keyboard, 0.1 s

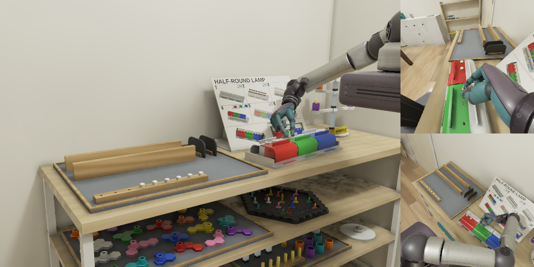R 323 288 1301, 20 74 -64, -95 0 -31, 2, tips 16 34 125, 16 58 126, 7 44 66, -10 42 58, -22 41 53. Base. Camera 369, 0 22 98, 100 -1 0

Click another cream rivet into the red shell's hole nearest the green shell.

> x2 middle 0 0 1 ring 0 0 1
